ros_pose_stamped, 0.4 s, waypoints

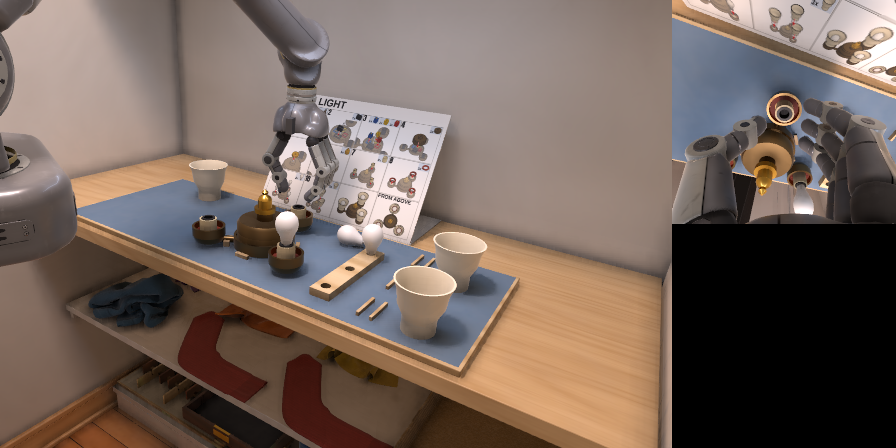R 631 195 115, 0 0 -100, 59 -81 0, 47, tips 0 -36 176, 30 34 178, 0 34 178, -30 34 178. Base. Camera 77 -646 440, 57 73 -38, 80 -60 6
pose: {position: {x: 0.6306, y: 0.1949, z: 0.1149}, orientation: {x: 0.950, y: 0.311, z: 0.002, w: 0.002}}
gripper: {position: 0.0468}
thumb: {thumb_x: 0.0000, thumb_y: -0.0361, thumb_z: 0.1756}
index: {index_x: 0.0303, index_y: 0.0337, index_z: 0.1779}
middle: {middle_x: 0.0000, middle_y: 0.0340, middle_z: 0.1780}
ring: {ring_x: -0.0303, ring_y: 0.0336, ring_z: 0.1782}
base: {forward: 0.0000, left: 0.0000, turn_left: 0.000}

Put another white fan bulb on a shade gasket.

pose: {position: {x: 0.6305, y: 0.1949, z: 0.1150}, orientation: {x: 0.952, y: 0.306, z: 0.002, w: 0.001}}
gripper: {position: 0.0313}
thumb: {thumb_x: 0.0000, thumb_y: -0.0261, thumb_z: 0.1756}
index: {index_x: 0.0303, index_y: 0.0237, index_z: 0.1779}
middle: {middle_x: 0.0000, middle_y: 0.0240, middle_z: 0.1780}
ring: {ring_x: -0.0303, ring_y: 0.0286, ring_z: 0.1782}
base: {forward: 0.0001, left: 0.0000, turn_left: 0.000}
